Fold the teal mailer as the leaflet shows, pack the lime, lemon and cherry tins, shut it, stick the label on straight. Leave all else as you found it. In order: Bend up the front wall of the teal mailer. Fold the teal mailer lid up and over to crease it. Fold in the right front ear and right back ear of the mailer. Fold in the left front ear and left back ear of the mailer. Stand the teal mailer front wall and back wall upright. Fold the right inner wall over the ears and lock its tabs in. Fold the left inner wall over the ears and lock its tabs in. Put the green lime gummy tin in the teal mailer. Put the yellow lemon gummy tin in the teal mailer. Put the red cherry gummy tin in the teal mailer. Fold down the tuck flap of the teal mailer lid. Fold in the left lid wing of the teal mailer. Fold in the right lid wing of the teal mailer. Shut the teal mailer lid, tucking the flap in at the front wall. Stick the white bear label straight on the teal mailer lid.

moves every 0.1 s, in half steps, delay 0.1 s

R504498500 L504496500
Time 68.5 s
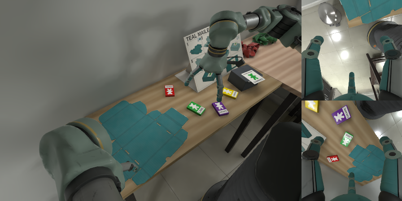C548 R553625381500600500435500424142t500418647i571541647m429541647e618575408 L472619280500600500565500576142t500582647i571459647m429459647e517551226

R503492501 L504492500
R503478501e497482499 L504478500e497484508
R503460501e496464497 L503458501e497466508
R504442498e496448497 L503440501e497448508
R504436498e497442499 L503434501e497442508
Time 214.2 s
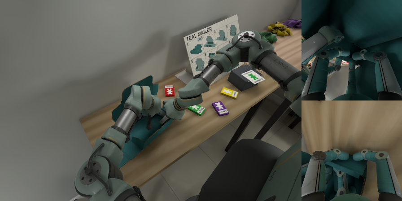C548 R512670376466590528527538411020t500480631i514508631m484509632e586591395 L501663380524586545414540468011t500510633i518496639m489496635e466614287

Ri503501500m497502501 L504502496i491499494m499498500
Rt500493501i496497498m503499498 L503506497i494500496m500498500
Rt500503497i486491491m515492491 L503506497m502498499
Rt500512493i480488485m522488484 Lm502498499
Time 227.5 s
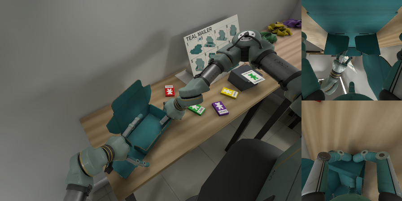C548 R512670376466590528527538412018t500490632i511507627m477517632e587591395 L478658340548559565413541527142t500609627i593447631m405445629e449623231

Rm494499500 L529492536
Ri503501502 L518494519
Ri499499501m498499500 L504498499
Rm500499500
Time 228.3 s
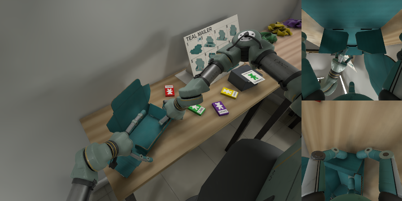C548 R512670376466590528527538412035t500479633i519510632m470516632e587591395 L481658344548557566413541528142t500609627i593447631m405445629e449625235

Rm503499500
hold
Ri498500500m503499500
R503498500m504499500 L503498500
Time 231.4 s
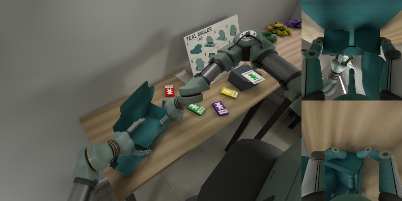C548 R512670377465590526533538413033t500479633i519510633m474515633e588590396 L481658345547558567412541526130t500577648i566461648m443467651e449625235

Rt500505497i491496495m508496496 Lt500488502m504502500
R497496494t500507496i490495493m509496495 Lt500489502i489508503
R499496493501498501500i491497494m506497497 Lt500493502i492506502m497498499
Rt500506497i493498496m504498499 Lt500496501i495504501m492496498
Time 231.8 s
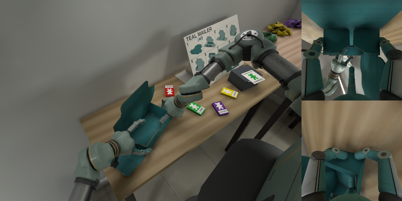C548 R512670378465590525535537414025t500480631i516507631m479512630e589590396 L481658345546558568412541525125t500576647i565461648m448470652e449625235

Ri495499499 Lt500498501i498503501m490495498
Rt500504499 Lt500499501i499502501m491495498
R499496496t500502500m503498500 Lt500499500i500502500m493496498
Ri497500500m502498500 Li500501501
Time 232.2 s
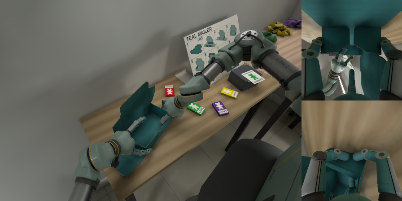C548 R512670377464590525536538415017t500485630i512505629m481511630e589590396 L482658346546558568412541525137t500579647i568461647m438464649e449625235

Rt500507496i490496494m509494495 Lt500498501i500501501m497498499
R503496497500502500500t500514491i482492486m517490487 Lt500499501i499501501m497498499
Rt500516488i479490481m521488483 Li497501501
R504496499t500512491i483493485m518489485 Lt500495502i493503502m502501501
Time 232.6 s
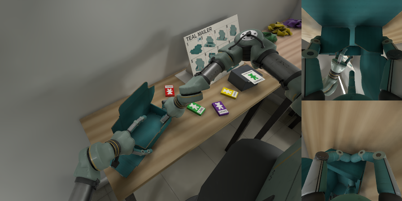C548 R512670377464590525535538415007t500490628i507502627m485509628e589590396 L482658346546557568412541525142t500580646i571460647m434462648e449625235

R503494500t500514492i481491484m521487484 Lt500491503i489506504m508504503
R503494500m521487483 Lt500486503i484509504m514508503
Rt500514490i481491482
Rt500517488i479490479m523486479 Li487511504m508505501
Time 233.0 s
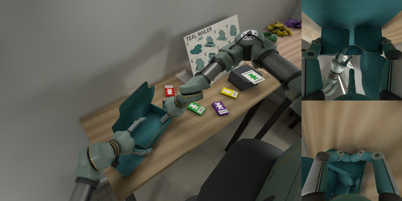C548 R512669378464590525535538414005t500491629i506501629m486509630e590590396 L482658346546557568412541525130t500577647i565459647m443467651e449625235

Lt500492502i492511503m501500500
R502500496 Lt500495502i496509503m495497500
Lt500496501i499508502m491495498
Lt499497501i501506501m491495498
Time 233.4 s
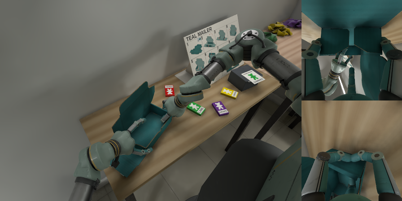C548 R512669378464590525535538414005t500492630i506502630m486510631e590590396 L482658346546557568412541525131t500578647i566459647m444468651e449625235

Lt499497501i500505501m493496498
Lt499497501i499503501m494497498
Lt499498501i499502501
Li499501501m497498499
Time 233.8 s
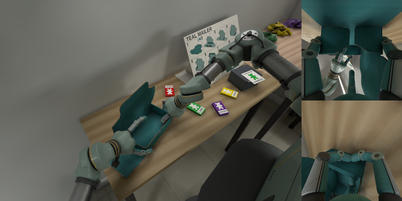C548 R512669378464590525535538414005t500492630i506502630m486510631e590590396 L482658346546557568412541525140t500579646i569461647m436463649e449625235

Lm498498499
Lt500496501i496502501m501500500
Lt500492502i490505503m506504502
R500500497501498499500 Lt500489503i486508504m511506503
R500502497506498497500 Lt500491503i489507504m508505503
R500504497510498493500 Lt500493502i492506503m502502501
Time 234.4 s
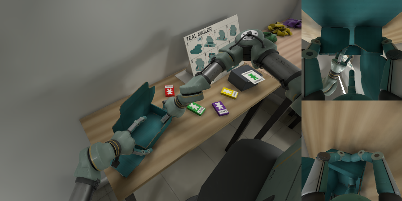C548 R512669378464590525535538414005t500492630i506502630m486510631e590590396 L482658346546557568412541525135t500578647i567460647m439465649e449625235

R500506497514500489500 Lt500495501i495505502m497499499
R500508497519500485500 Lt500496501i496504502m496497498
R500508497520500484500 Lt500497501i497504502m495497498
R501510499522498482500 Lt500498501i498503502m495497499
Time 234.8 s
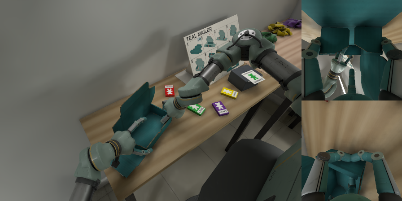C548 R512670378467590530536541416005t500492630i506501630m485510631e585589395 L482658346546557568412540525134t500578647i568460647m441466650e449625235

R500512500523498484500 Li499502501m495497499
R500512500520498486500 Lt500498501
Li498501501m498499499
Lt500495501i495502502m501501500
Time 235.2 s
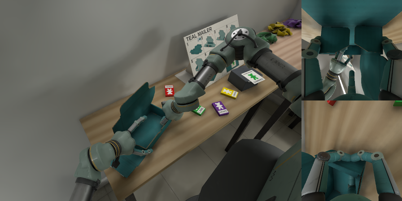C548 R512669378475588540540548421005t500491630i505501630m484509630e577586392 L482658346546557568412541525141t500580646i570460646m435462648e450625235

R501512501 Lt500492502i491505503m506503502
Lt500491503i488507504m509505503
Lm507504502
Lt500493502i491505503m503502500
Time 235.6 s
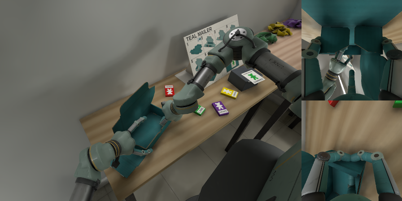C548 R512669378476587542540549422005t500491630i505501630m484509630e576586391 L482658346546557568412541525137t500578647i569460647m437464649e450625235

Lt500494502i492505503m499500500
Ri479490477m525486480 Lt500495501i494505502m497498499
Rt500513490i482492482m522488484 Lt500496501i496504502m495497499
R501508501t500502497i495499493m512494494 Lt500497501i498503502m495497499
R499504501493500496500t500488503i511508501m499501501 Lt500498501i498502501m495497498
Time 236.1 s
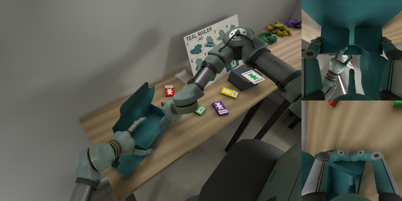C548 R512669378476587542540549422006t500491630i505501630m484509630e576586391 L482658345546557568412541525136t500578647i568460647m439465650e450625235

R496498501477502496500t500485504i516511503m495504503e524500511 Li498502501m496498498
R493490504462504497500t500484504i516512504m494506504
R491480503450506500500t500489501i509507502m494505503
R494480503456504500500i503502501m497503502
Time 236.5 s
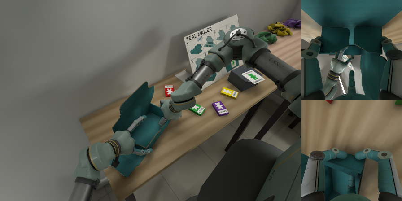C548 R512670378477590537541543419024t500479633i516508631m481510631e578586392 L482658346546557568412541525140t500579647i569460647m435462648e450625236

Rt500495500i495497498m504498498 Lt500497501i497503502m501500501
Rt500507496i483490490m517489489 Li496504502m502501501
R499496499496500501500t500510496i483491489m518489488 Lt500496501i496504502m503501501
Rt500512494i483492490m516490490 Lt500492502i493506502m506504502
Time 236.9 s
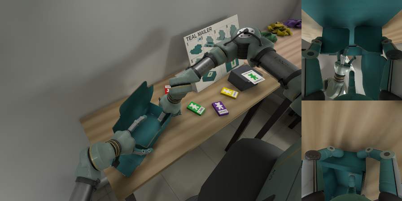C548 R511668378478596517539524411031t500472632i519509631m482511631e584587394 L482658346546557568412541525140t500579647i568460647m435462648e450625235

Rt500499502i508508505m490506506 Lt500490503i491506503m508505502
Ri512511507m487509508 Li493506503m506503502
Rt500495504i513513507m485509507 Lt499493502i495506502m502501500
Rt500497502i507510503m490506503 Lt499497501i498504501m497498499
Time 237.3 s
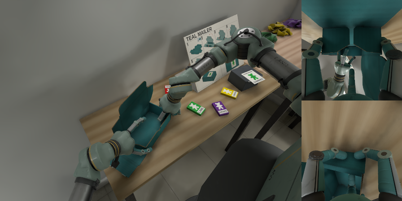C548 R510668378478596516539524411027t500477631i520508632m482511632e585587394 L482658346546557568412541525131t500576648i565461648m442466650e449625235

Ri500503500 Lm496498499
Rt500499501i496498499m499501501 Lt499498501i500503501m495497499
Ri495496498m501499500 Lt499499500i501503500m495497499
Rm503498499 Li501502500m495497499
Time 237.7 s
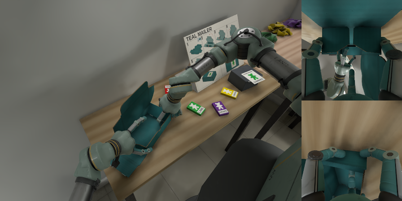C548 R510668377478596516539524411042t500474634i525515634m472516635e584587394 L482658346546557568412541525135t500577647i567460648m439464649e450625235

R504500502505500506500t500501499i496498498m504497498 Lt500499500i501501500m496498499
R507502502510498513500m505497498 Lt500499500
R511504503515496522500t500502499i496498499m505497499 Lt500498501i499502501m500500499
R513506505516494526500i497499499m505497498 Lt500496502i495504502m503502501
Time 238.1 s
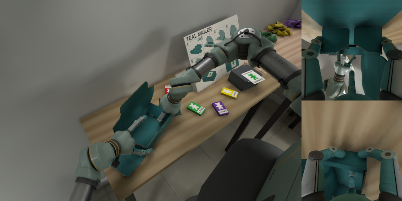C548 R510668378476595518539526412037t500474633i522512633m475514634e585588395 L482658346546557568412541525141t500579647i569460647m434462648e450625235

R511504503514494520500m505498498 Lt500493502i492506503m506504502
R507500502510496513500i501501501m505498498 Lt500492502i490507503m508505502
Ri502501501 Lt500491502i488509503m509505502
Lt500493502i491508503m505503501
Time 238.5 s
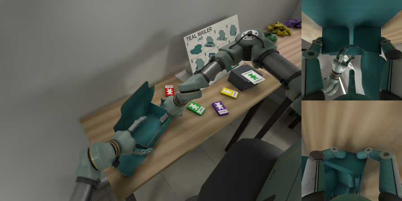C548 R512669379464590524538537415032t500476633i519511632m478513633e590590396 L482658346546557568412541525133t500576648i566460648m439465650e450625235

R503500500m504498498 Lt500494501i495508502m501500500
R504506499 Lt500497500i499507501m496497499
R504506499m503499498 Lt499498500i501506500m494496498
Lt499499500i501504500m494496498
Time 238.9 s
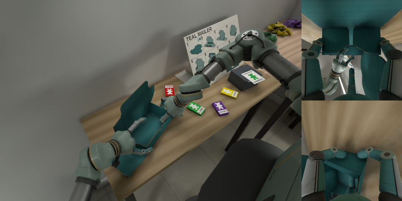C548 R511669379464590525537538416031t500476633i521512633m479512633e590591396 L482658346546557568412541525130t500575647i565460648m443467650e450625235

Lt499499500i500503500m495497498
R501500499 Lt499500500i500502500m496498498
Rm501500500 Lm497498499
Lm497499499
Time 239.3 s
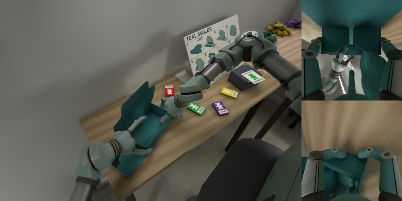C548 R512670379464590525537538416031t500476633i521512633m480511632e590591396 L482658346546557568412541525137t500577647i567461647m436463648e450625235

Li500501501
hold
Rm500500501 Lm499499500
hold
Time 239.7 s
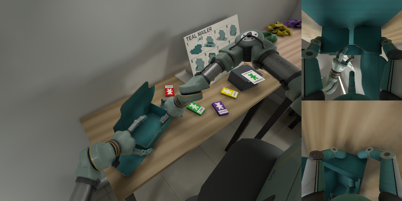C548 R512670379464590525537538416031t500476633i521512633m480511632e590591396 L482658346546557568412541525140t500577647i569460646m434462647e450625235

Lt500499500
Rm500501500
Li497502501m501501501
Lt500499501i497503501
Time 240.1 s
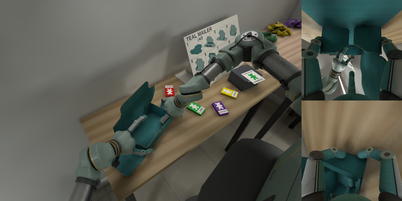C548 R512670379464590525537538416032t500476633i521512633m479512633e590591396 L482658346546557568412541525141t500577646i569460647m433461647e450625235

R503498497500502500500 Lt500498501i496503502m503502501
R504496496 Lt500496501i495504502m504502501
R506496495500504500500 Lt500494501i493505502m505503501
R506494495 Lm504502501
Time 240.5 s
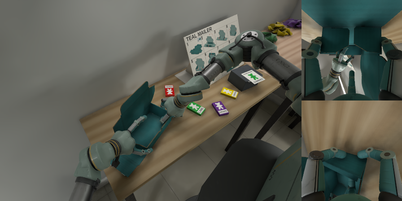C548 R512670378464590525537538415032t500476633i521512633m479512633e590591396 L482658346546557568412541525138t500577647i568460647m435463648e450625235

Rm501500500 Lt500497501i496504502m501501500
R503494497 Lt500499501i498503501m498499500
R501494499 Li499503501m497498499
Lt500499500i500503500m497498499
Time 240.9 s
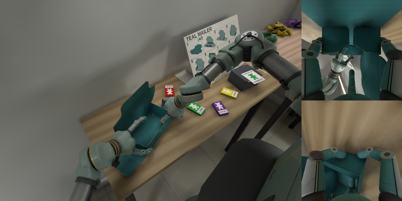C548 R512670378464590525536538415032t500476633i521512633m478513633e590591396 L482658346546557568412541525134t500576647i566460647m438464649e450625235

Lt500499500i501502500
R503500500 Lt499500500m498499499
Rm502499499 Lm498499499
hold
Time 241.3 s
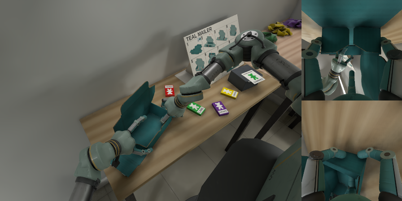C548 R512670378464590525536538415033t500476633i521512633m478513633e590591396 L482658346546557568412541525138t500577647i568460647m435462648e450625235

Rm502498499
hold
hold
R501498499m502499499
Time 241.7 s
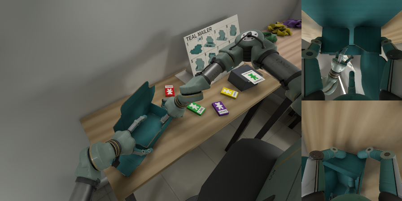C548 R512670378464590525536538415032t500476633i521512633m478512633e590591396 L482658346546557568412541525140t500578647i568460647m433462647e450625235

Rm502499498 Li500501500
hold
hold
Rm502499499
Rt500504500i496498500m501500500
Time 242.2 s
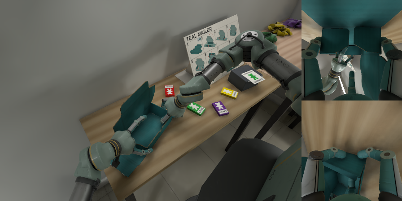C548 R512670378464590525536538415032t500476633i521512633m479512632e590591396 L482658346546557568412541525141t500578647i569459646m433462647e450625235

R500496494t500512500i490494500m500501500 Li499502501
R499496493t500512500i489494500
R497494491t500499499i499499498m504498499
R499494493t500501495i494497492m513492493 Lt500499500i497503501
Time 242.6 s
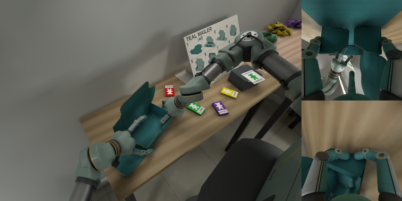C548 R512670378464590525536538415020t500486634i512507633m478513633e590591396 L482658346546557568412541525141t500578647i570459646m433462647e450625235

R502494496t500507491i488493487m519488487 Li495503502m501500501
R503494500t500510492i486493488m518490487 Lm501501501
R504494502t500509494i487494490m514492489 Lt500498501i496502502
R506496503t500509494i489497492m516490486
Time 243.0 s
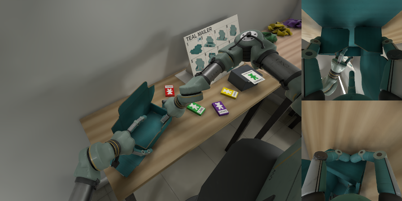C548 R512670377464590525536538415008t500487628i507500624m486508629e590591396 L482658346546557568412541525141t500579646i569460646m434462648e450625235

R506498503t500510493i487497491m519489484 Lt500497501i496503502m501501500
R504500502 Lt500495501i494505502m504502500
Rt500515491i483494488m523486480 Lt500494502i493506503m505502501
R503500500m524486480 Lt500495501m503501500
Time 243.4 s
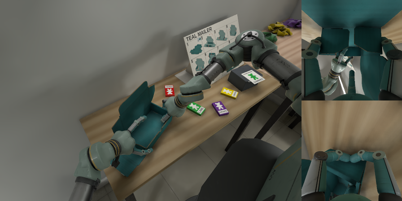C548 R512670378464590525536538415007t500488628i507500625m486508629e590591396 L482658346546557568412541525137t500578647i568459647m437464648e450625235

Rt500516490i482493486m524486479 Lt500497501i496505502m499499500
R501498499500500500500t500515489 Lt500498500i498504501m497498499
Rt500514490i484494486m523486479 Lm496498499
Rt500512491i485495488m521487481 Lt500498501i499504501
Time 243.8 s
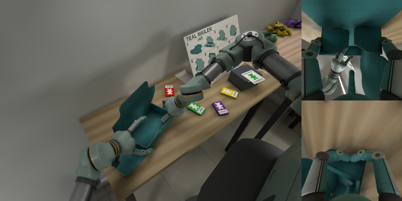C548 R512670378464590525536538415006t500489630i507500627m486509631e590591396 L482658346546557568412541525137t500578647i568459647m437464648e450625235

Rt500511492i487496489m520488483 Lt500499501i499503501m498499500
Rt500510492i488496490m519488484 Lm498499500
Rt500509494i489497492m517489486 L499498493i499502501
L480502470497502503500t500499500i500501500m501500500
L462504445493502504500t500501500i501500500
Rt500508494i490497493m516490487 L462502445491502505500t500503500i502499500m499500500
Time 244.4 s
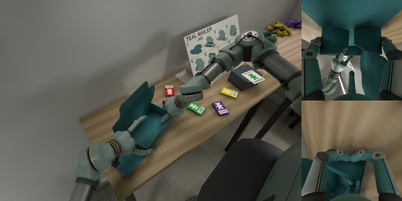C548 R512670378464590525535538415006t500489630i507500628m486509631e590591396 L482658345546557568412541525141t500578647i569459646m434462648e449625235

Ri490498493 L473492460491500505500t500505500m497498500
Rt500505496i494500496m512492491 L481474465487500510500t500503500m496498500
R503498500t500504497i495500497m511492492 L477462464480500514500m497498499
L480464467483500514500t500499500i500501500
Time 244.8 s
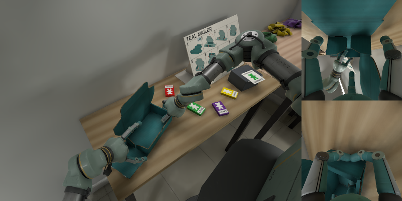C548 R512670378464590525536538415006t500489630i507500628m487509631e590591396 L476658338545562565411540524142t500583647i571458646m431460648e448621229

hold
Rm511492491
Lm499500500
L501496499
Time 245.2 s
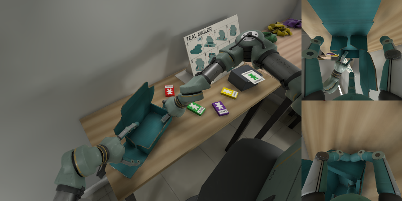C548 R512670378464590525536538415006t500489630i507500628m487509631e590591396 L473654333541569560409536521142t500582647i571459646m430459647e446615228

hold
L506492497496500501500t500496500i496503500m504502500
Rm512492490 L524468488484498509500t500488500i489506500m511506500
L546444482474492516500t500488500i489506500
L560434488473476512500t500490500i490506500m509505500
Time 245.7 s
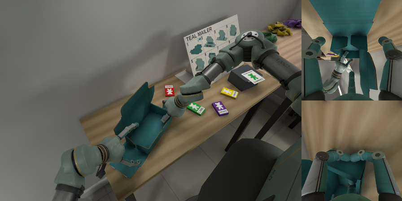C548 R512670378464590525536538415006t500489630i507500628m487509631e590591396 L474653333540571558409536520136t500576647i565462647m434462647e446614228

L562446505480458505500t500494500i490506500m509505500
Rm512491489 L554468526492444491500t500495500i490506500m509505500
L547488544502438484500t500495500i490506500m509505500
Ri495501498 L543502566509444480500t500493500i490506500m509505500e511534561
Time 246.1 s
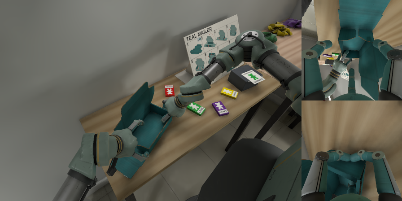C548 R512670378464590525536538415006t500489630i507500628m487509631e590591396 L481646332529579554405532504112t500566647i554469647m445468647e444607234

L540510586509454483500t500492500i490506500m509505500
Rm513490488 L538516602507470487500t500492500i490506497m509506500
L535520610t500492499i490506492m510506496
L532522610t500492499i489506488m510506492
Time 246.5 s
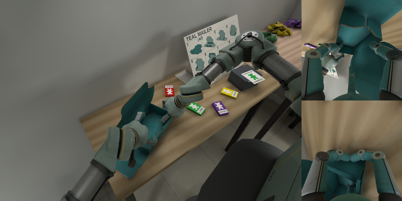C548 R512670378464590525536538415006t500489630i507500628m487508631e590592396 L488646345519575564412542477085t500556647i540477646m457475647e446612245

L531522606t500492500i489506489m511506488
L530518593t500488495i490506494m511506490
L529516583t500488491i491505497m510506493
L528512573501500501500t500488488i490506499m509505497
